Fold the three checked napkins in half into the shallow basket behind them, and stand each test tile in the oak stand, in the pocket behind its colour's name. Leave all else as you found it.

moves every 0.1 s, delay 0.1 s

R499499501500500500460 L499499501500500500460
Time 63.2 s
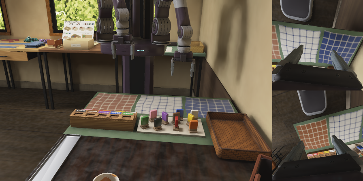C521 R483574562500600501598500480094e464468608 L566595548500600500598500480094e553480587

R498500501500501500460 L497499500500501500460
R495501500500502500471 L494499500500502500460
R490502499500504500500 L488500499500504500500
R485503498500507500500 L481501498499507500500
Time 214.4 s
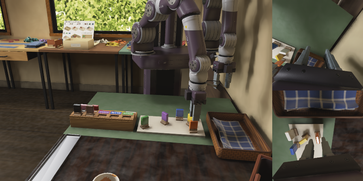C521 R562615460500600500504500400028e545496489 L608600512500600500599500516050e606476534

R499511501
R499512501
R500511500
R500509500
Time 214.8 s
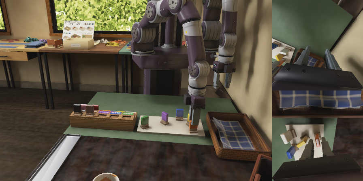C521 R562621460500600500504500400028e546500487 L608600512500600500599500516050e606476534

R499506501
hold
R500500501
hold
R500499501500500500496
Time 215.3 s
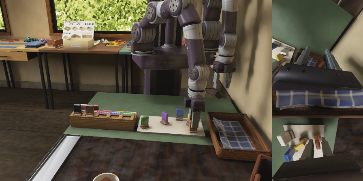C521 R562623460500600500504500400028e547503486 L608600512500600500599500516050e606476534

hold
R499499500499500500496
R499499500499500500496
R500499501500500500496
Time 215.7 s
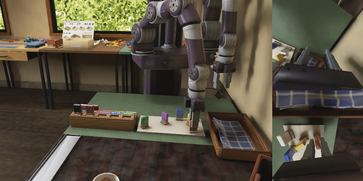C521 R562623460500600500504500400020e547502486 L608600512500600500599500516050e606476534

R500499501500500500496
R499499501500500500496
R499499501500500500496
R500500501500500500496
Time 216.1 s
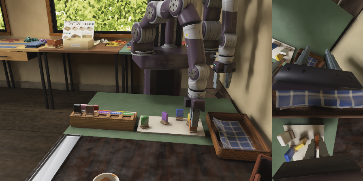C521 R562623460500600500504500400013e547502486 L608600512500600500599500516050e606476534

R500500501500500500497
hold
R499500500500500500497
R499500500500500500497
R500500501500500500497
R500500501500500500497
R499500501500500500497
R499500501500500500497
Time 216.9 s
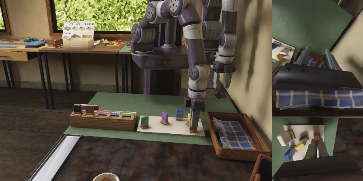C521 R562623460500600500504500400012e547502486 L608600512500600500599500516050e606476534

R499498501500500500497
R500494501500500500497
R500486500500500500497
R500479500500500500497
R499472501500500500497
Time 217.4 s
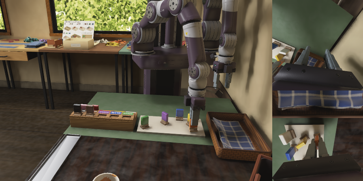C521 R562620460500600500504500400012e546500487 L608600512500600500599500516050e606476534

R498465501500500500497
R491464504500501500497
R482466507500501500497
R471475510500502500497
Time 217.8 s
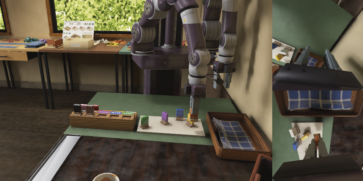C521 R560607461500600500504500400012e542490492 L608600512500600500599500516050e606476534

R461488513500502500497
R456496515500502500497e477487501
R455499516501502501497e477490500
R455500516501503501497e476492500
